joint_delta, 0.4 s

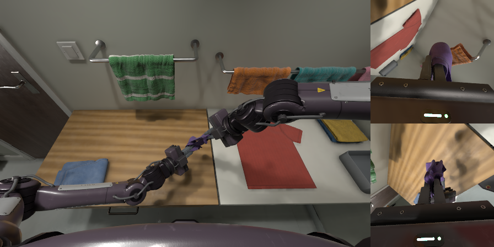R joints 117 52 -125 128 -41 -6 32, 443 -88 1082, 30 40 -86, -69 -53 -49, 6. L joints 35 43 -97 106 34 -10 -7, 452 -32 967, 69 -70 -20, 57 35 74, 4. Torso joints 848. Base. Head 0 52. Camera 131 0 1552, 61 0 -79, 0 -100 0

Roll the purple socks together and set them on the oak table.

R439562516520536454435501 L465503546501470511716496 T501 B500500500 E500500
